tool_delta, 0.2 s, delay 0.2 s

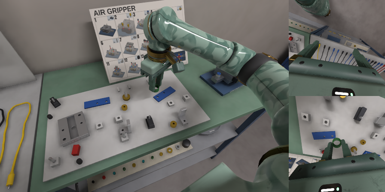R 40 364 372, -1 100 0, -66 -1 -75, 28. L -447 194 -116, 0 100 0, -88 0 -48, 110. Base. Head -29 49. Camera 1316, 0 75 66, 100 0 0

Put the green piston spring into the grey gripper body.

R547410481500500503472 L500500500500500500500 B500500500
